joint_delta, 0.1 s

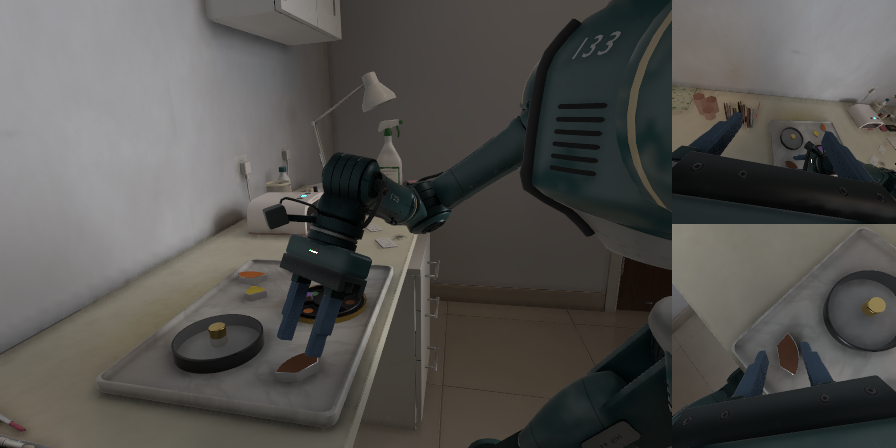R joints 52 13 -65 107 -134 85 19, 420 76 60, 26 40 -88, 85 -53 1, 45. L joints 11 105 36 137 97 -59 -131, 381 234 423, 83 -29 -47, -29 -95 8, 110. Torso joints 308. Base. Camera 242 510 332, 26 -93 -27, -96 -26 -6

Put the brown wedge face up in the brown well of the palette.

R497501499498496496501500 B500500500
